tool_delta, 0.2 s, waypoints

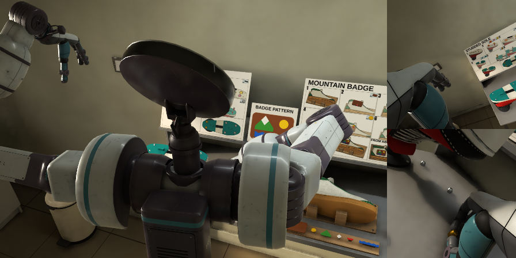R 6 1217 1279, 0 100 1, -10 -1 99, 3, tips 24 40 132, 27 73 135, 9 54 85. L -478 534 1241, 0 100 0, -24 0 -97, 119, tips 21 14 152, 30 -130 154, 6 -130 154. Base. Camera 1216, -6 56 83, 99 10 0

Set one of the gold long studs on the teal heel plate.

R500500500500500500497t501504498i500496498m500500497 L500500499500500500500 B500500500
